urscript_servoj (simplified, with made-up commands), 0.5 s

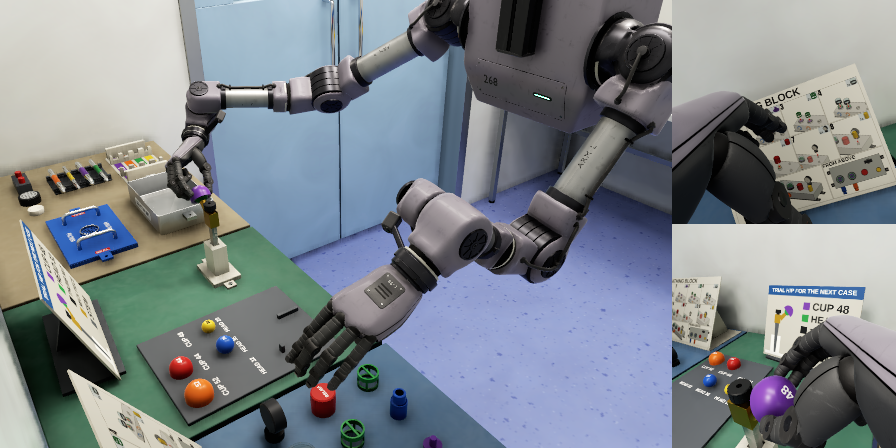R joints 31 45 54 99 -78 -30, 552 -477 200, 0 70 -71, 96 20 19, 38, tips 16 20 124, 23 73 125, 5 73 125, -12 43 56, -28 40 51. L joints 27 -6 102 0 -73 13, 646 207 286, 31 -25 -92, -95 -17 -28, 96, tips 15 12 123, 26 -105 124, 5 -106 125, -16 -106 122, -40 -102 103. Torso joints 588. Base. Camera 964 692 819, -48 -71 -51, -82 57 -1
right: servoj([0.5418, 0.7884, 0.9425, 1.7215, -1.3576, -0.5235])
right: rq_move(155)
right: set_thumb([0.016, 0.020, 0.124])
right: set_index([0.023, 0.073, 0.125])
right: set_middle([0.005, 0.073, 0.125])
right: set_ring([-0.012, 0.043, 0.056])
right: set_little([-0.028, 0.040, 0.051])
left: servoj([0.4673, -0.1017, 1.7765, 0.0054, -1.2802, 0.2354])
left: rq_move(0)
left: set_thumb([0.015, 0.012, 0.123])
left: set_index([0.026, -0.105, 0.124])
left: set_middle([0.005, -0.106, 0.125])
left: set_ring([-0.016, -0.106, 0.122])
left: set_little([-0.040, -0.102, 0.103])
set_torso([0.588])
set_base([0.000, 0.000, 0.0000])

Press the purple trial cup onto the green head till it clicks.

right: servoj([0.5194, 0.7797, 0.9629, 1.7257, -1.3420, -0.5177])
right: rq_move(196)
right: set_thumb([0.019, 0.057, 0.110])
right: set_index([0.021, 0.054, 0.120])
right: set_middle([0.005, 0.055, 0.118])
right: set_little([-0.027, 0.039, 0.052])
left: servoj([0.4668, -0.0957, 1.7807, 0.0095, -1.2849, 0.2354])
set_base([0.000, 0.000, -0.0002])
